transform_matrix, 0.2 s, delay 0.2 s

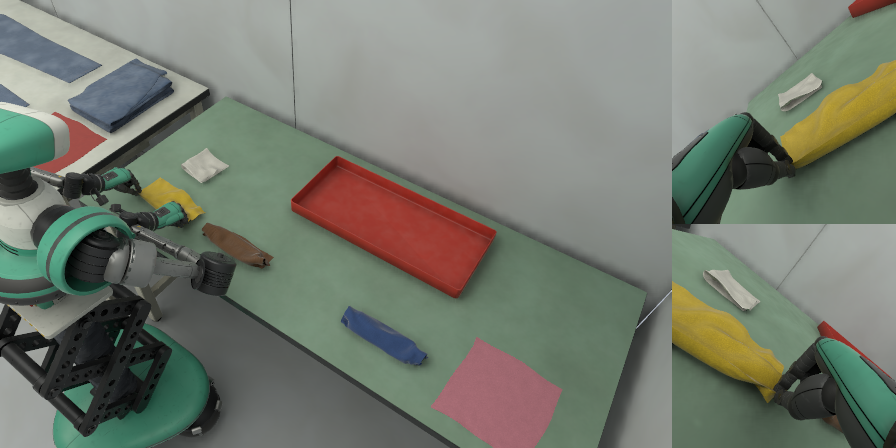R 390 -25 29, 36 -3 -93, 93 -6 36, 0, tips 12 41 124, 17 49 125, 6 45 62, -10 43 56, -22 42 51. L 398 197 28, 36 -4 -93, -93 7 -36, 0, tips 15 -43 125, 16 -56 127, 6 -45 63, -10 -43 56, -22 -42 51. Base. Camera -218 -1026 1274, 55 36 -76, 58 -82 3
right matrix: 0.065 0.930 0.362 0.390 0.998 -0.059 -0.026 -0.025 -0.003 0.362 -0.932 0.029; gripper: 0.000; thumb: 0.012 0.041 0.124; index: 0.017 0.049 0.125; middle: 0.006 0.045 0.062; ring: -0.010 0.043 0.056; little: -0.022 0.042 0.051
left matrix: -0.076 -0.931 0.358 0.398 -0.997 0.067 -0.039 0.197 0.012 -0.360 -0.933 0.028; gripper: 0.000; thumb: 0.015 -0.043 0.125; index: 0.016 -0.056 0.127; middle: 0.006 -0.045 0.063; ring: -0.010 -0.043 0.056; little: -0.022 -0.042 0.051
base: 0.000 0.000 0.000

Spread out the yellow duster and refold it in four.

right matrix: 0.064 0.942 0.329 0.408 0.998 -0.061 -0.021 -0.027 0.001 0.330 -0.944 0.051; thumb: 0.020 0.079 0.103; index: 0.025 0.012 0.100; middle: 0.006 0.045 0.063; little: -0.021 0.041 0.052
left matrix: -0.077 -0.943 0.324 0.415 -0.997 0.071 -0.032 0.197 0.007 -0.326 -0.945 0.051; thumb: 0.021 -0.086 0.102; index: 0.025 -0.014 0.102; ring: -0.010 -0.043 0.055; little: -0.021 -0.041 0.051
